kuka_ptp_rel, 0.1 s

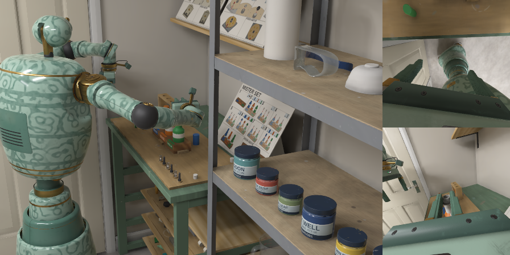R joints 109 111 -118 109 -9 57 54, 405 -412 241, 67 74 3, 74 -67 -1, 18. L joints 107 -4 -81 99 141 -119 95, 327 -95 231, 0 0 -100, -76 -64 0, 110. Torso joints 318. Base. Camera -1301 -1531 873, 80 49 -35, 53 -85 0

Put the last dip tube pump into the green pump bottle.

R: PTP_REL {A1 0.14, A2 -0.18, A3 -0.78, A4 -0.21, A5 0.33, A6 0.11, A7 -0.85}
R: GRIP(12.3)
